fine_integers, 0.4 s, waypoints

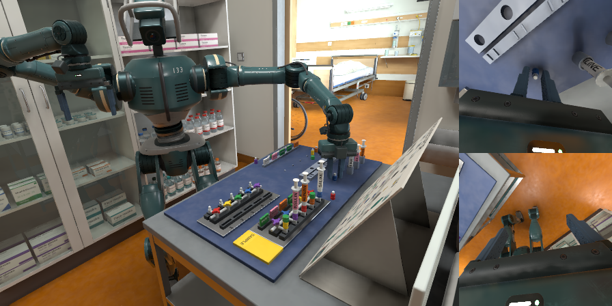R 361 -208 312, 0 0 -100, 0 -100 0, 110. L 464 520 34, -1 0 -100, 25 97 0, 23. Base. Camera 1189 12 465, -91 19 -37, 23 97 -7
36115,-20783,31218,-31412,-1,-6,11000,46408,51968,3366,-4016,-31085,-29,2306,0,0,0

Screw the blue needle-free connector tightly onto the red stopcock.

36112,-20790,31217,-31415,-3,-4,11000,46408,51968,3366,-4024,-31091,-35,1707,-12,2,0
